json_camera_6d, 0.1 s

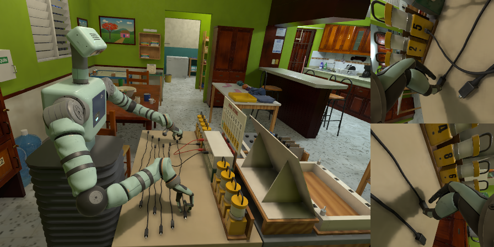R -1 357 857, -3 100 -5, 99 3 10, 8, tips 12 24 104, 13 54 105, 5 37 62. L -56 110 1469, -11 68 72, -99 -2 -14, 9, tips 13 -24 105, 13 -54 106, 5 -37 62. Base. Camera 676, 6 -93 -37
{"right": {"position": [-0.001, 0.357, 0.857], "rotation": [-0.099, 0.051, 0.994, 0.995, 0.033, 0.098], "gripper": 0.008, "thumb": [0.012, 0.024, 0.104], "index": [0.013, 0.054, 0.105], "middle": [0.005, 0.037, 0.062]}, "left": {"position": [-0.056, 0.110, 1.469], "rotation": [0.084, 0.729, -0.679, -0.990, -0.015, -0.138], "gripper": 0.009, "thumb": [0.013, -0.024, 0.105], "index": [0.013, -0.054, 0.106], "middle": [0.005, -0.037, 0.062]}, "base": [0.000, 0.000, 0.000]}

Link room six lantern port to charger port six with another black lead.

{"right": {"position": [-0.001, 0.365, 0.860], "rotation": [-0.105, 0.051, 0.993, 0.994, 0.030, 0.104], "gripper": 0.006, "thumb": [0.012, 0.028, 0.104], "index": [0.013, 0.051, 0.105], "middle": [0.005, 0.037, 0.063]}, "left": {"position": [-0.057, 0.117, 1.472], "rotation": [0.083, 0.730, -0.678, -0.991, -0.014, -0.136], "gripper": 0.004, "thumb": [0.013, -0.028, 0.105], "index": [0.013, -0.049, 0.106], "middle": [0.006, -0.037, 0.063]}, "base": [0.000, 0.000, 0.000]}
